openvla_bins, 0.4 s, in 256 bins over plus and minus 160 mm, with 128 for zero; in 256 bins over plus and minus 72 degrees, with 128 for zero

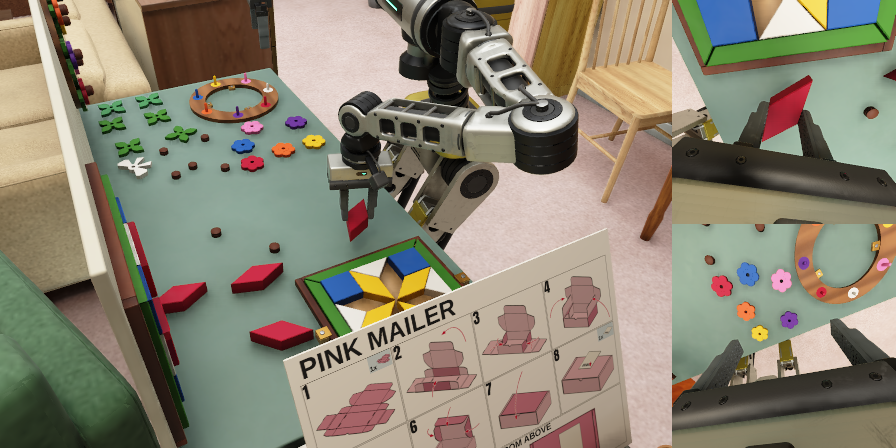R -174 -440 1245, 0 76 65, -26 -63 73, 110. L 41 -22 1021, -1 75 66, -99 7 -9, 38. Base. Camera 731, 0 -76 -65

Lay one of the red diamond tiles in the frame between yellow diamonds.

128 128 128 128 128 128 255 165 176 76 128 107 110 0 128 128 128
